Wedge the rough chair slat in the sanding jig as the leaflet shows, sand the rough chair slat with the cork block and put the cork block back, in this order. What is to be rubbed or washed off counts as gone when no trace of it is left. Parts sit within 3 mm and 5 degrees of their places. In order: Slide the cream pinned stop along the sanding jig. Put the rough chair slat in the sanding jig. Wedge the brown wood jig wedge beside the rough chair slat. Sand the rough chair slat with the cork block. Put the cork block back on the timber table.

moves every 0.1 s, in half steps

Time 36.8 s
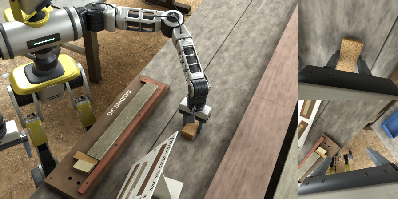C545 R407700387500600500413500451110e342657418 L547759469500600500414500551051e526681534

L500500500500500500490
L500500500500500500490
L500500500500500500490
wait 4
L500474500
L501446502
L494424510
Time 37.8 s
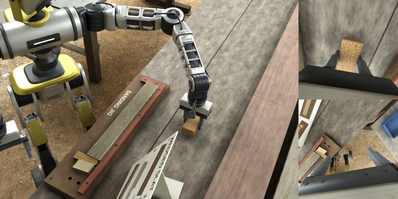C545 R407700387500600500413500451110e342657418 L547751469500600499414500551051e527679536

L483418524
L467434552500498500500
L453460576
L445482587
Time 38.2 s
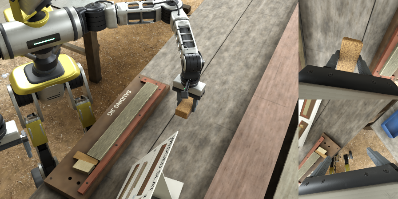C545 R407700387500600500413500451110e342657418 L539739482501600499414501550051e526676550

L441494589
L442500591503498501500
L442502591
L442502591
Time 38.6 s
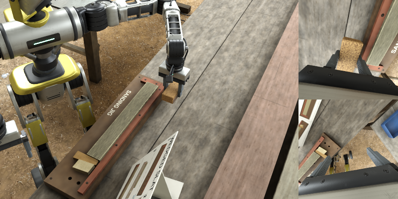C545 R407700387500600500413501451110e342657418 L527739501501600500413501550051e521679571

L440502592
L440504592501498502500e440524592
L444508590e433532586
L451522577
